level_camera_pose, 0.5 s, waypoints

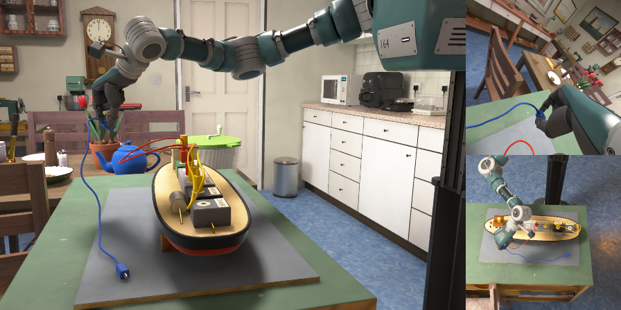R -295 96 904, -10 99 10, -80 -14 59, 3, tips 16 34 123, 16 60 124, 7 45 62, -11 43 56, -22 42 51. Camera 1136, 0 19 98, 100 0 0
R426524476490599510420486559003t500500500i500500500m500500500r500500500l500500500

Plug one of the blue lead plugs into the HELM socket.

R442516465466593484431487571000t502520493i503481493m500500501
